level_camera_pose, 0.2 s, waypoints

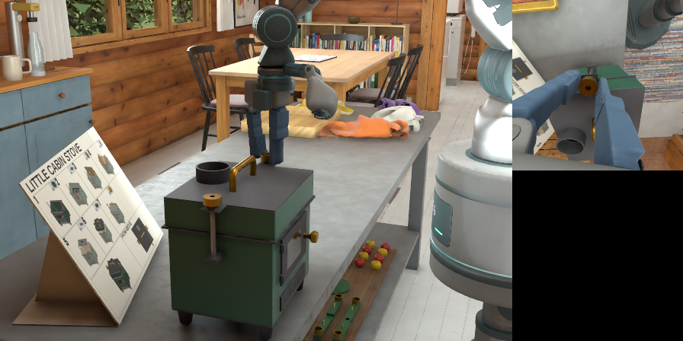R 34 335 1201, 0 100 0, 74 0 -67, 29. Base. Camera 590, 0 29 96, 100 0 0
R509584550500600500574500433029 B500500500

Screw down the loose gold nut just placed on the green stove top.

R508584550499600500549500413001
